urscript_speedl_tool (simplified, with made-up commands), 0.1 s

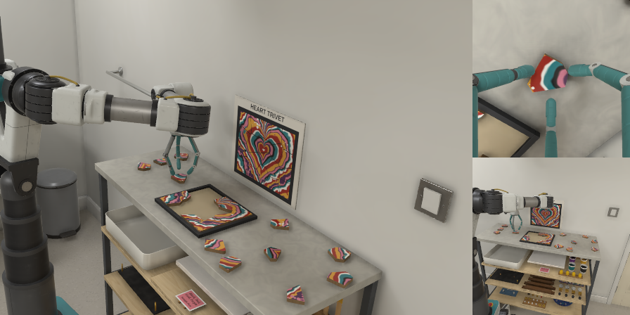R -164 754 1665, 0 100 0, 71 0 71, 52, tips 0 -32 200, 28 17 200, -28 16 199. Base. Camera 792, 2 38 92, 100 -6 0

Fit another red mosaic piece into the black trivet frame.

speedl(in_tool([0.002, 0.002, 0.033, 0.00, 0.00, 0.00]), a=5)
rq_move(179)
set_thumb([0.000, 0.000, 0.000])
set_index([0.000, 0.000, 0.000])
set_middle([0.000, 0.000, 0.000])
set_base([0.000, 0.000, 0.00])
